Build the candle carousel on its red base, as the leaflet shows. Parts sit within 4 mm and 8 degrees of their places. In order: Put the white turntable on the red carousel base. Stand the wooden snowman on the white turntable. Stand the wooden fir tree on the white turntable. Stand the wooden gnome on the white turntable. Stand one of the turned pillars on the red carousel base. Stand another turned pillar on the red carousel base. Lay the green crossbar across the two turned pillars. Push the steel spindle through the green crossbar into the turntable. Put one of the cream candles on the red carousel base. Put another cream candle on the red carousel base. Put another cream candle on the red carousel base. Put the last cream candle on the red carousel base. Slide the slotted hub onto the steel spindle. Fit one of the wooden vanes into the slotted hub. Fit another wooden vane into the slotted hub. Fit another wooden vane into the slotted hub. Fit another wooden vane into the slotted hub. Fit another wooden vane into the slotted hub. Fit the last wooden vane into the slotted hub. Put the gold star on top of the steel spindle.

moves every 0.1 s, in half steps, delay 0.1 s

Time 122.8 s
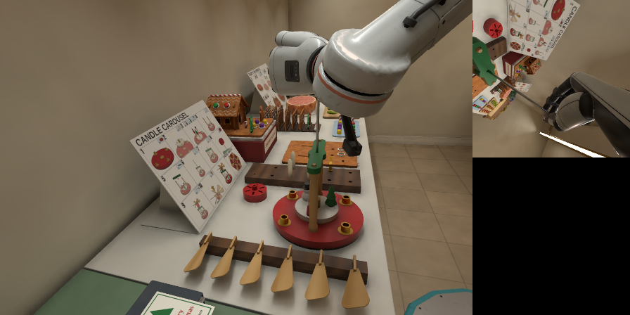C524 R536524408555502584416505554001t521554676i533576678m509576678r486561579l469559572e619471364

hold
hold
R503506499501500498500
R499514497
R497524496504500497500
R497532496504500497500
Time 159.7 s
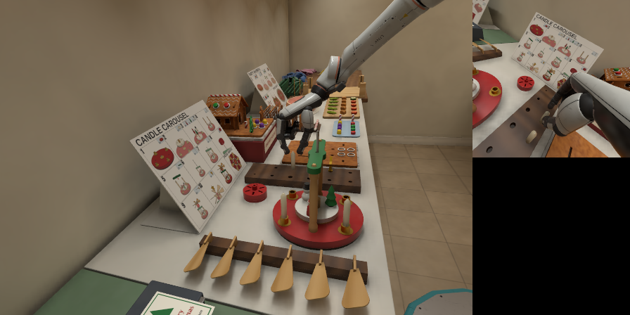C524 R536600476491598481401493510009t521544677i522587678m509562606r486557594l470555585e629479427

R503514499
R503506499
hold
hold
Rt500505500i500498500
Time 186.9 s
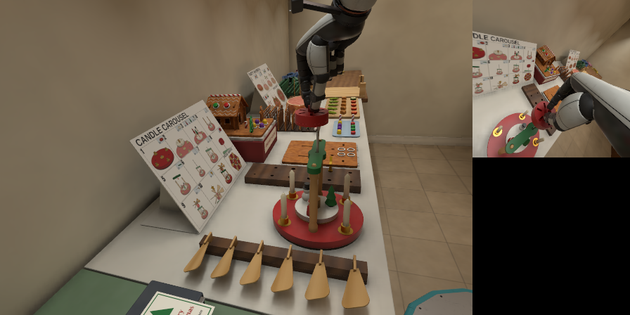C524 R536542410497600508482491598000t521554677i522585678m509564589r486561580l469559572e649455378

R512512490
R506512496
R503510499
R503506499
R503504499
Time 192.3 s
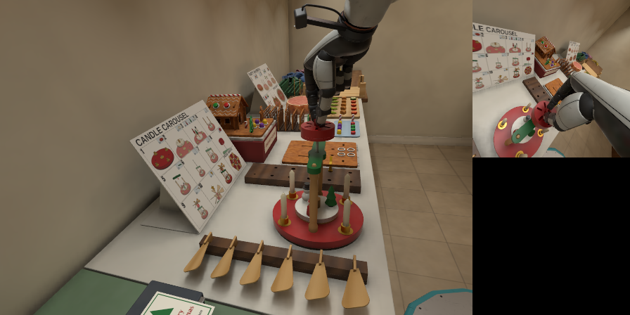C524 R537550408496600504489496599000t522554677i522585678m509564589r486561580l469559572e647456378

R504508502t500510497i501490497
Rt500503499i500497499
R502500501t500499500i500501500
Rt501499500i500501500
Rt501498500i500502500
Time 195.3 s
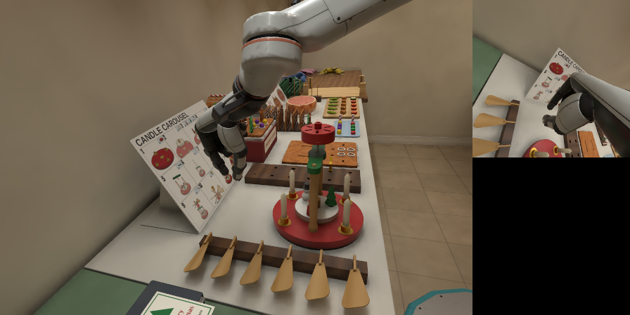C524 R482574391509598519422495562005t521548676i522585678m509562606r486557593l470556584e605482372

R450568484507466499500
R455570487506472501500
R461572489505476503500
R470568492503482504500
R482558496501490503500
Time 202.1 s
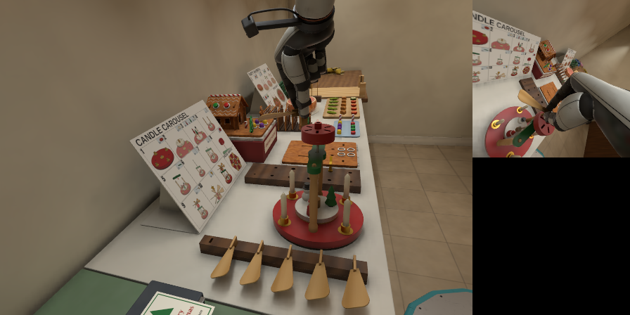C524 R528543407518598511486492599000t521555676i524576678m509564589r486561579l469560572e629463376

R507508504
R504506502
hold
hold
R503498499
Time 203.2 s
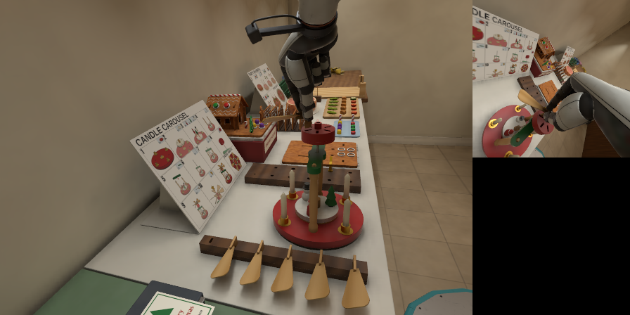C524 R530545407519598511488492599000t522555676i524576678m509564589r486561579l469560572e628464376

R502504501500504500500
R502504501
R502506501
R504506502
R504506502
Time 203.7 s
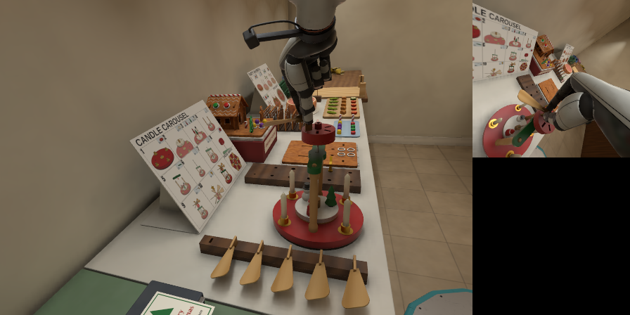C524 R530547407520598510490492599000t522555677i524576678m509564589r486561579l469560572e627464376

hold
R502500501
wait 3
R500502500499498497500
R500506500500498496500
R499510502501498494500
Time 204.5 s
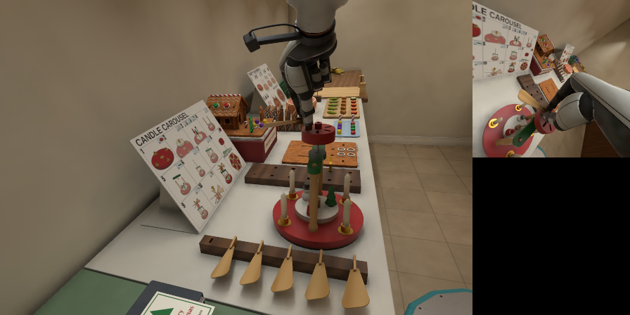C524 R530548407521597510489492599000t522555677i524576678m509564589r486561579l469560572e626465376

R499510502
R502510501501498498500
R503508499t502511496i502489496
R502504501t501504499i501496499
R502500501t500499500i500501500
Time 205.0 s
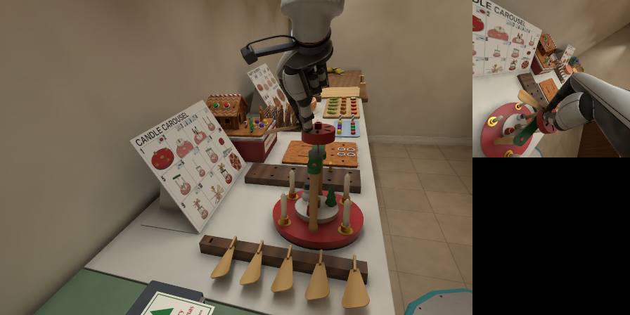C524 R529551407524597511488491599000t522555676i524576678m509564589r486561579l469560572e624466375

Rt500499500
Rt500498500i499502500
Rt500498500i499502500
Rt500494500i499507500m500499502r500499502l500499502
Rt500493500m500501505
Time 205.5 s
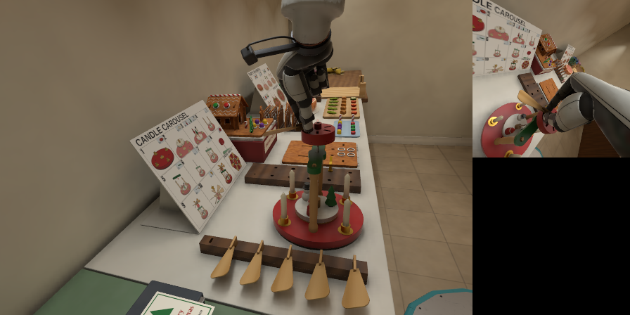C524 R529551407523597511488491599000t521552677i523578679m509564589r486561579l469560572e624466375

Rt500493500i499505500m500499507r500497508l501497507
Rt500495500m500498511r500498506l501498504
Rr500496506l501498508
R502486501t501499500m499501505r500497505
R500472500t500502500m499500503r500498504l501499506
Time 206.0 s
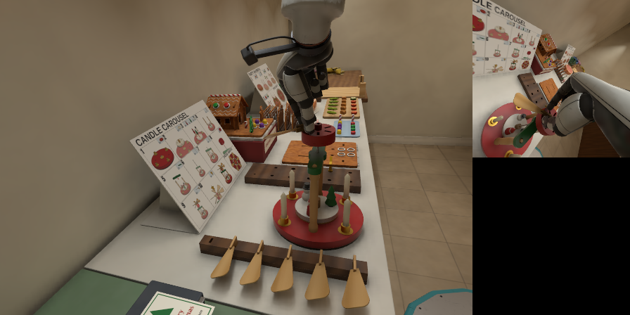C524 R529551407523597511488491599008t521544676i522584679m509562602r486556589l469556582e624466375

R495458497500498500500t500504500m500500503r500500503
R488454492r500501502
R474456485500494500500r500501502
R462466479500490500500t500499500i500501499r500501502
R448480470498486499500t500499500
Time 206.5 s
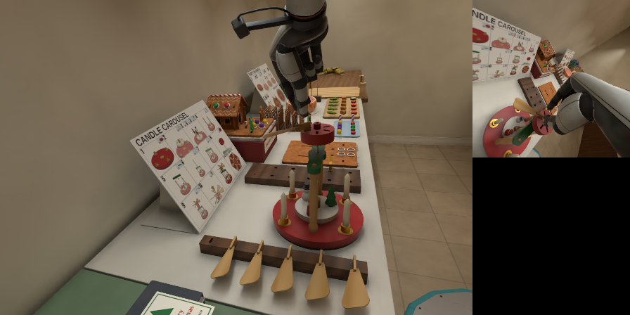C524 R523540404523597513483491598004t521548676i522584678m509562605r486556593l470555585e622467374

R436490463498480499500i500501500
R427500459500472500500
R423508457501466503500
R426520456499464502500
R430532461499464502500
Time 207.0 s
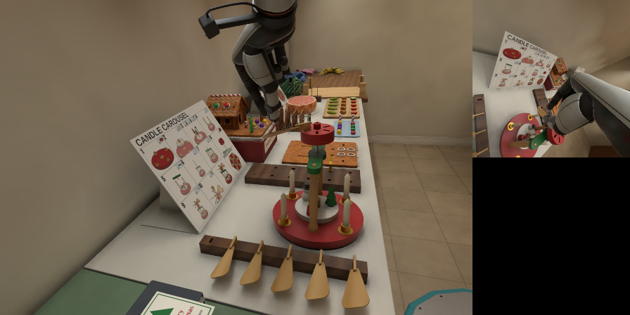C524 R504541392521596518458492590005t521547676i522585678m509562605r486557594l470555585e611476369

R436548466498464504500
R446560469498464504500
R457572474498464504500
R465580480498464504500
R474586485498464504500
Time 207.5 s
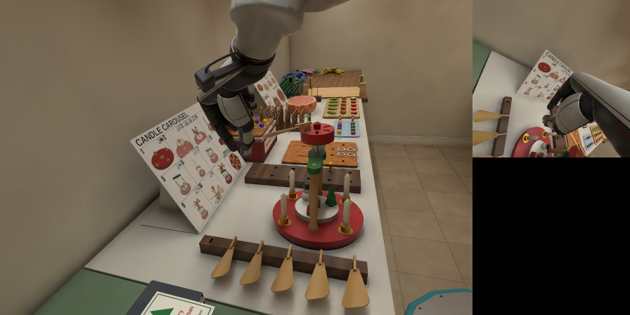C524 R489559384515596524430493571005t521547676i522585678m509562605r486557594l470555585e607481367

R481588488497464505500
R487590491497464505500
R490594493498466504500
R493594496498470504500
R496592498498476504500
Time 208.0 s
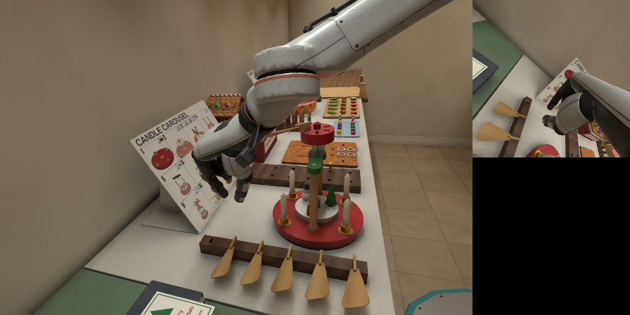C524 R484584381507596528411493545005t521547676i522585678m509562605r486557594l470555585e606482368

R500578500498484504500
R503562499498492504500
R504546500
R502530501499498502500
R504518502
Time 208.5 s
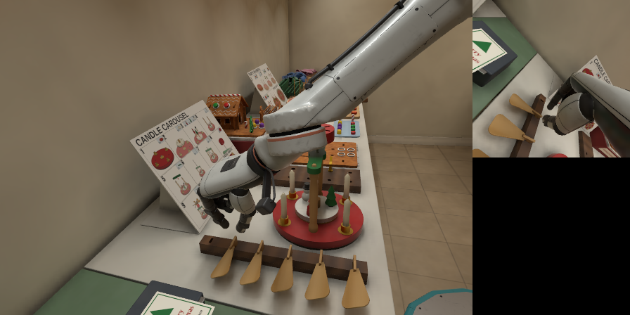C524 R483600381503596528408492538005t521547676i522585678m509562605r486557594l470555585e602486369

R504508502
R502502501
hold
hold
hold
R500508500498500499500
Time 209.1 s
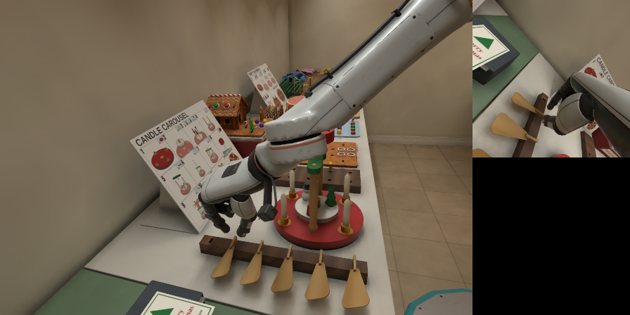C524 R483601381503596527408492538005t521547676i522585678m509562605r486557594l470555585e602486369

R500518500
R500528500498502499500
R502532501
R502526501
R502516501
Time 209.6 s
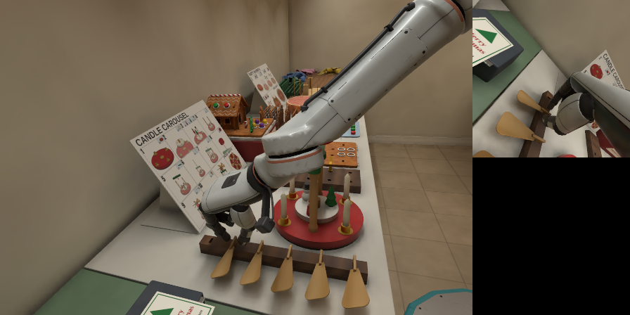C524 R483608381504596526408493539005t521547676i522585678m509562605r486557594l470555585e599490368

R502506501
R502502501
Rt500502500i500497500
Rt501504500i501495500
Ri501494500
Rt501505500i501494500
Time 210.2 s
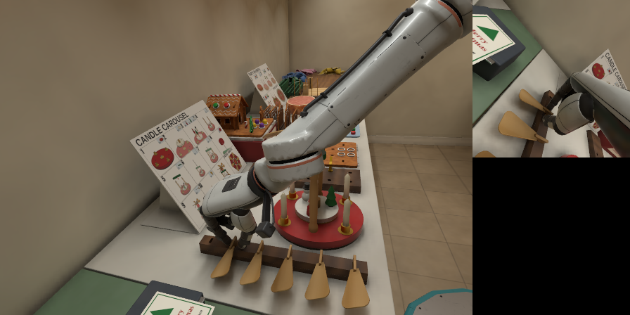C524 R483609380504596526408493539002t520548677i523582678m509562605r486557594l470555585e599491368

Rt501505500i500495500
Rt501505500i500494500
Rt501505500i500498500
Rt501506500i500499499
Rt501503499i501493498
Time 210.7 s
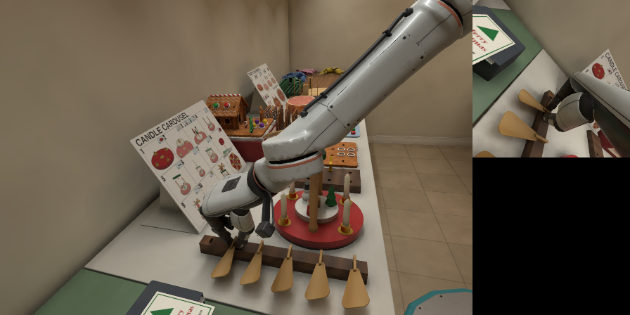C524 R483609380504596526408493539000t520553677i523576679m509562605r486557594l470555585e599491368

Rt502509497i502489497m500500497r500501497l500500498
Rt502515494i503484494m500499495r500500496l501500496
Rt502517494i503484494r500500496l501501496
R504500502m500500495r500500496l501501496
R502490501t502515495i503483494m500500496r500500496l501501496
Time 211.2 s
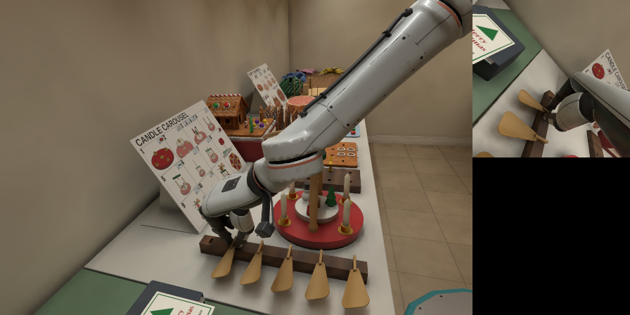C524 R483609381504596526408493539000t521554676i524575679m509561601r486557590l470556581e598491368

R502480501m500500496r500500496
R503470499t502513496i502484495m500500496r499501496l500501497
R503462499t501509497i500489496m500500496r499501496l500501497
R504452502t501506498i500491497m500500496r500501496l500501497
R504438502m500501496r500501497l500501497
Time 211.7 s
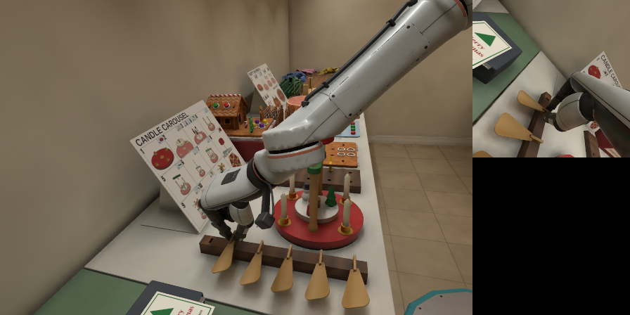C524 R483603380504596526408493539000t520554676i523575679m509562594r486557583l470558575e602486369

R505426503t502508498i501492497r500502498l500501498
R505410503498498499500t502509498i502491497m500502498
R509400504t502508498i501492498r499502499
R513392506497498501500t502509498i502490497r499502499
R519392507497496501500t502510497i502488496
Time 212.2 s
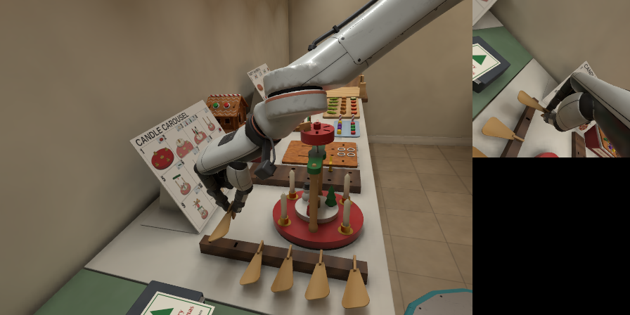C524 R484579381503597526408493538000t521554677i523575679m509564590r486560580l469559573e611476371

R524394510t502512496i502486495
R530396513498498499500t502513496i502485495m500500499r500501499
R538400514498496499500t502515495i502484494l500501499
R546410516i503483494
R553424520498498499500t503516495
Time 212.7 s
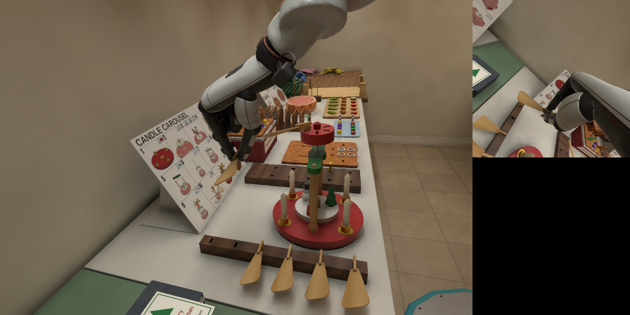C524 R492551384501597524406492534000t520554676i523574679m509564589r486561580l469560572e626465374

R557442524498498499500t503515495i503484494
R561458526498498499500
R569474528498498499500
R579486530
R588494535498498499500t503514496i502485495
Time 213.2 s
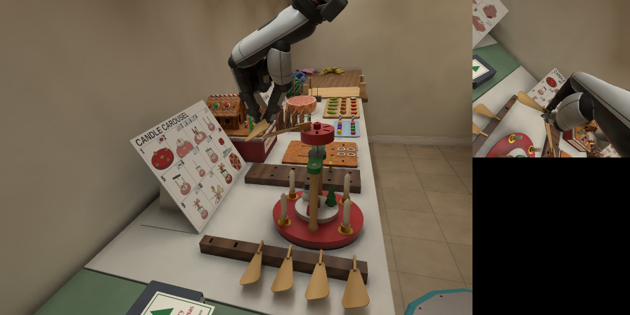C524 R508539391499597523406492532000t521554676i524574679m509564589r486561579l468560572e645456378

R592500535t503515495i503484494
R589506533
R575510529499500497500i502483494
R560514523
R545518518
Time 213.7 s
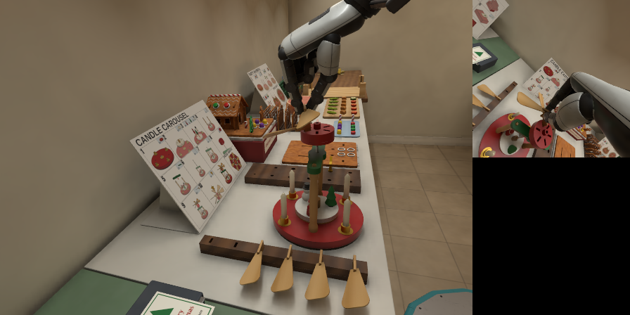C524 R530540400498598522405491531000t521555676i524575679m509564589r486561579l468560572e666453379

R528520512501500498500
R513518504t503511497i502488496
R505512503t502507498i501492497
R502508501m500500501
Rr500500501l501499501
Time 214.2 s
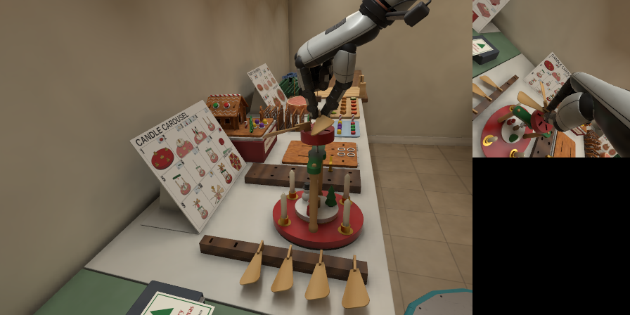C524 R536545402499597522405492531000t520554676i523575679m509564589r486561579l468560572e668453379

hold
R502500501
hold
hold
hold
R499498497500502500500
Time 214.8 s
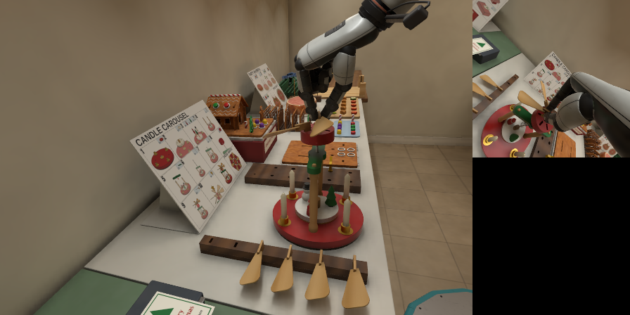C524 R536545402499597522405492531000t520554676i523575679m509564590r486561580l469559573e668453379

R496500496500504500500
R494502495502506501500
R496502496502506501500
R497502496502504501500
R499502497
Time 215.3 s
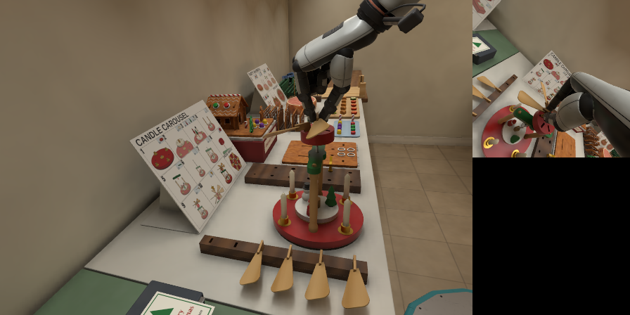C524 R534546401500597523407491535000t520554676i523575679m509564590r486561580l469559573e666453379

R500504500
R502506501
R502508501
R502506501
R502504501
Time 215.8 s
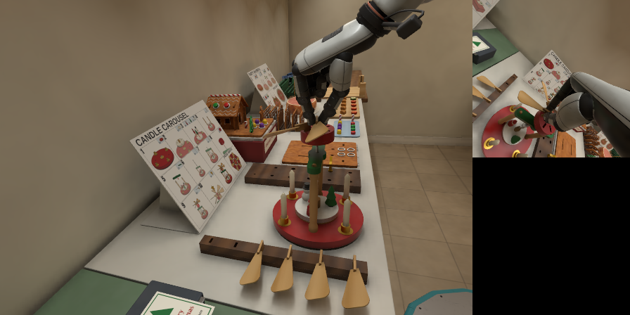C524 R534548400500597524407491535000t520554676i523575679m509564590r486561580l469559573e665453379

R502502501
hold
hold
R504504500501502503500
R506508501503502504500
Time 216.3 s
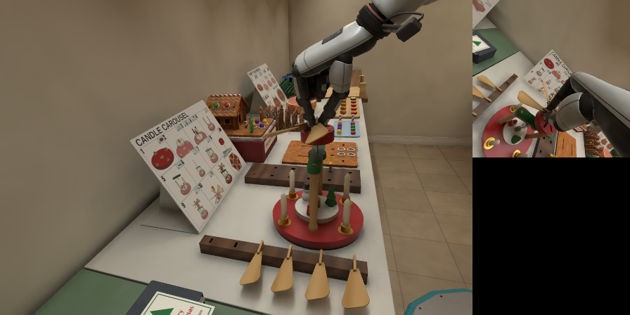C524 R534549400499597524407491536000t520554676i523575679m509564590r486561580l469559573e665453379

R506510501504502502500
R504510502
R501508503502504501500
R498502504500510500500
R496498503500516500500
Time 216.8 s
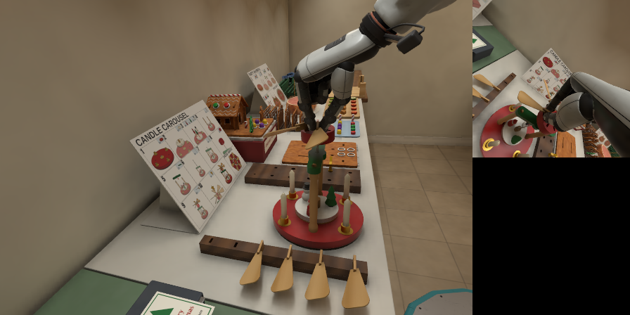C524 R534551401499597525409489540000t520554676i523575679m509564590r486561580l469559573e664453379

R495498502500522500500t503508498
R492498503500528500500
R491500504500532500500t503510497i502489497r500500499
R490500506500534500500t503511497i502488496
R492498507503536499500t503513496i502486495l500500499
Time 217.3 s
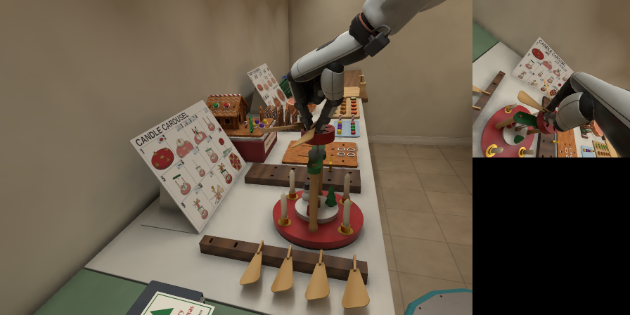C524 R532551402506597524423489563000t521554676i523575679m509564590r486561580l469559573e654454378

R492498507503534499500t503514496i502485495m500500499
R492500507501534498500t503516495i503484494
R493500510501536498500
R495500511500536500500
R495498511501534498500
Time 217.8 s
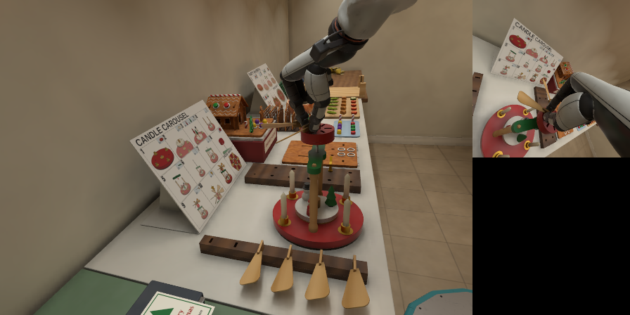C524 R530551404513597521446489583000t521554676i524575679m509564589r486561580l468559572e643457376

R495498511501534498500
R495500511501536498500
R498502513501534498500
R498502513500534500500
R499502511498534499500
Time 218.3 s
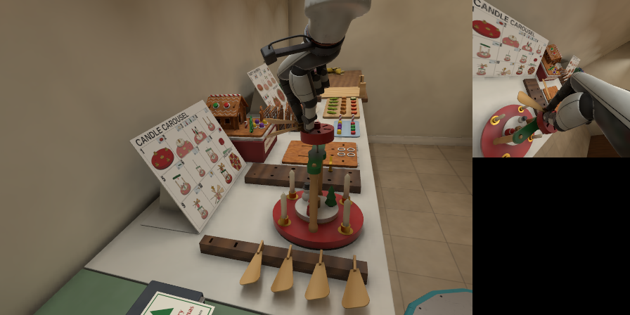C524 R529551406520597515479489597000t521554676i524575679m509564589r486561580l468559572e628464375

R499500511499530497500
R500500509501524498500
R501500507500516500500
R502500505500510500500t503512496i502488496
R503500504501506498500t501504499i501496499
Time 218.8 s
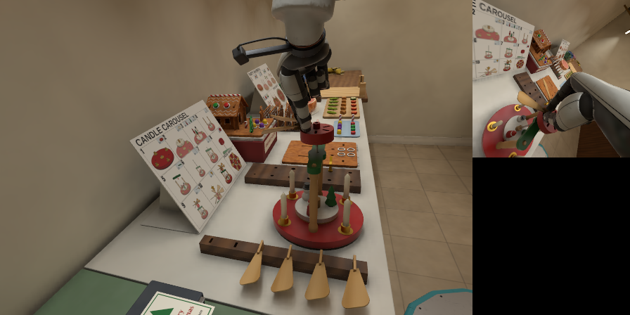C524 R529551408522597510500489599000t521555676i524575679m509564589r486561580l468559572e621468376

Rt500499500i500501500
Rt500498500
Rt500498500i499501499
Rt500497500i499502500
Rt501494500i499507499m500499502r500499502l500499502
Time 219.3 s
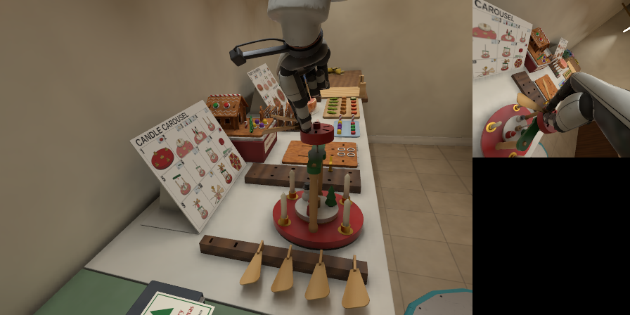C524 R529551408523597511500489599000t520552676i523577679m509564589r486561580l468559572e620469375

R504500502t501492500i499509499m500500503r500496505
Rt501492500i499507499m500498510r500497508l501498507
Rt501493501i499504501m500499506r500499506l501499505
R502498501m500499510r500500504l502497505
R502486501m499500507r500500503l502498504
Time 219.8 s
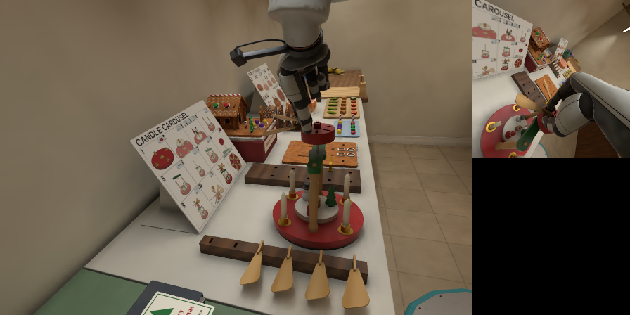C524 R529552408523597511500489599010t521543677i522586679m509562598r486558588l469556579e620469375

R501470498t500501500i500499500m499500507r500500503l501498504
R496456494499498502500t500505500r500500503
R490452488500496500500t500506500r500500503l500500502
R479456479500492500500r500500503l500501502
R470468467498488499500t500501500i500501500
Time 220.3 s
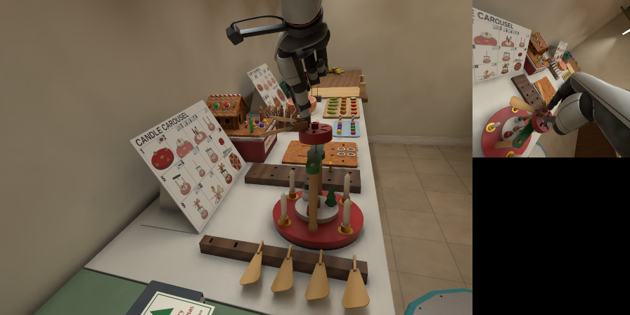C524 R527542406523597511498489599005t522547677i522585679m509562605r486557592l470554583e621468375

R460480455498482499500
R451492446500474500500
R448506443500468500500
R446516442498464499500
R451528446497462501500
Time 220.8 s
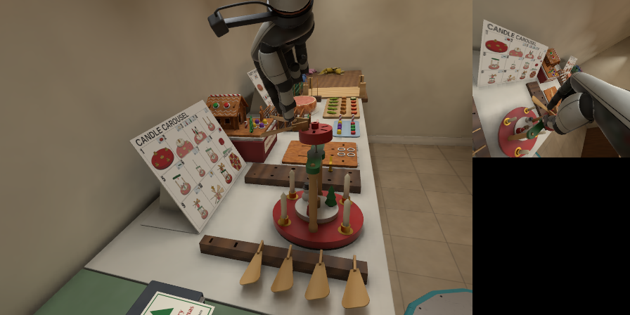C524 R513540391521596516472490596005t522547677i523585678m509562605r486557594l470555584e615473369

R454542453497462501500
R464554460498462504500
R470566467498462504500
R478570473496462503500
R482574478497462501500
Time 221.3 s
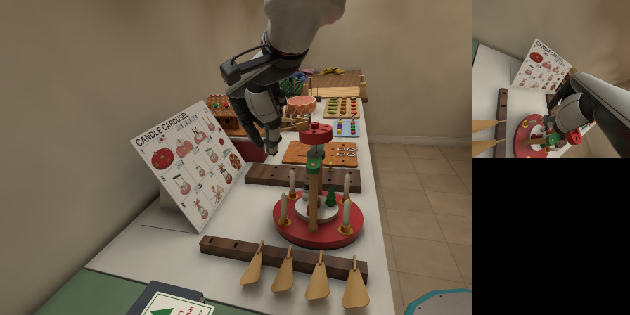C524 R503554381517596522443491582005t522547677i523585678m509562605r486557594l470555584e615474366

R486576484498462504500
R489580486498462504500
R494580490496462503500
R496584494497464501500
R500586496497468501500
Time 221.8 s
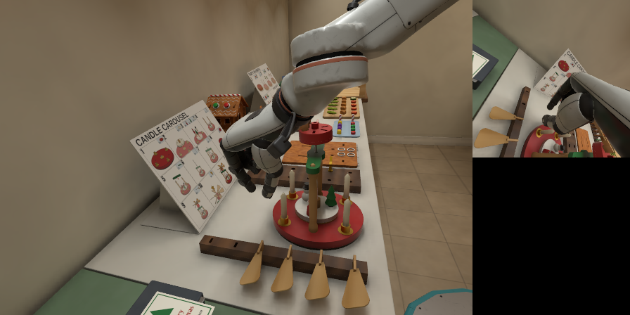C524 R499578376509596527416493554005t522547677i523585678m509562605r486557594l470555584e615473366

R500588496497472501500
R501580498498478504500
R502568501498488504500
R504550502497494501500
R504532502
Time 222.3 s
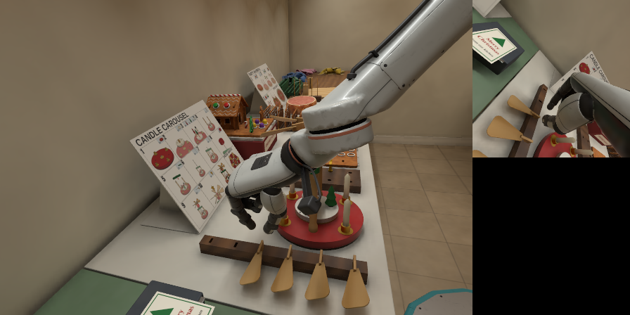C524 R498598375505596527408494539005t522547677i523585678m509562605r486557594l470555584e611477367

R504518502
R504510502
R501504503
hold
hold
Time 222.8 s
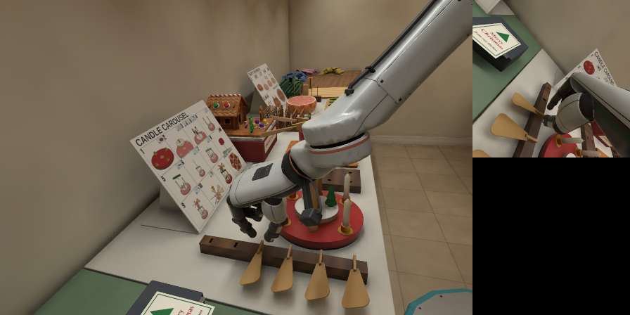C524 R498601375504596526408494539005t522547677i523585678m509562605r486557594l470555584e610478367

hold
R504508502
R502520501499500502500
R502530501
R502530501
R502524501
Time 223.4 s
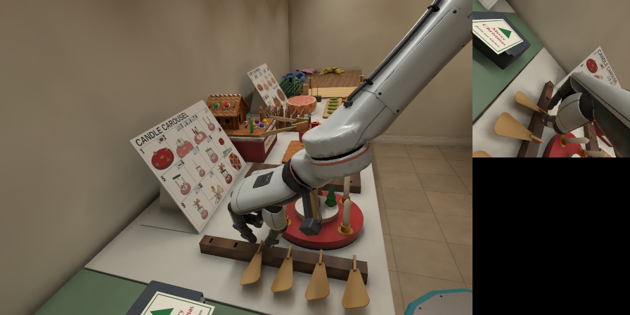C524 R498607375504596526408493539005t522547677i523585678m509562605r486557594l470555584e607481366

R502516501
R502508501
Rt500503500i500496500
Rt500505500i500494500
Rt501506500i501494500
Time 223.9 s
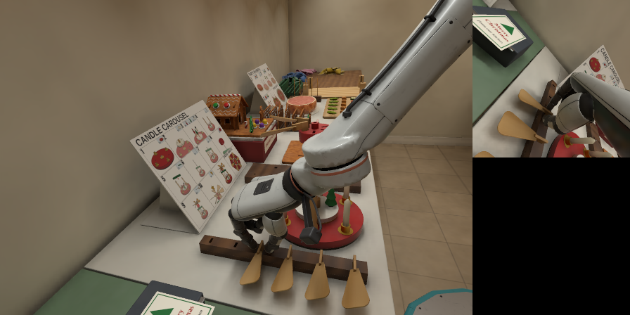C524 R498609375504597526408493539003t520548677i523582679m508562605r486557594l470555584e606482366

Rt501507500i501493500
Rt501506500i501494500
Rt501507499i500495499
R503502504
R503494504t501508497i501492497m500500499r500500499l500500499
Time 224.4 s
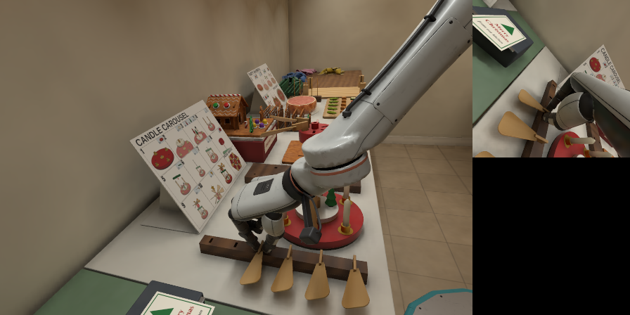C524 R498609375504597526408493539000t520553678i523576679m508562605r486557594l470555584e606482366

R503484504t502513496i502487496m501500495r500500496l501501496
R504472502t502516495i503482494
R504462502t502516495m500500495r500500496l501501496
R502452501m500500496r500500496l501501496
R502440501m500500496r500500496
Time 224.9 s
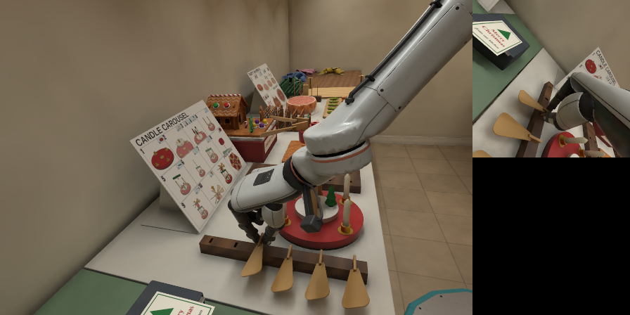C524 R498601375503596526408493539000t520554677i523575679m509562599r486557588l470557579e610478367

R505426503i503484494m500500496r499501496l500501497
R512414508m500500496r499501496l500501497
R520406514498500499500m500500496r500501496l500501497
R529400519m500500496r500501496l500501497
R538402523497500501500
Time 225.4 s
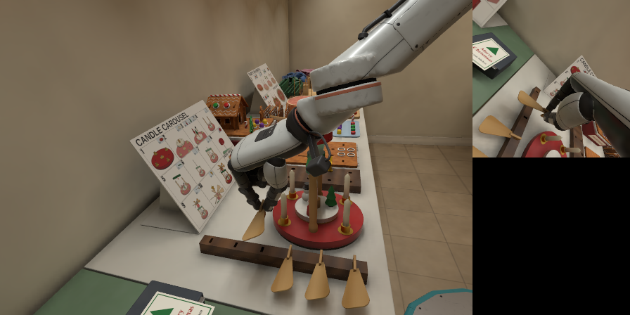C524 R502578378503597526408492539000t521554677i524575679m509562592r486558582l470558574e622467370

R546402529m500501497r499502498l500501498
R551408537498500499500
R553412538496500498500
R558416540m500501499r500502499
R563422545498502499500
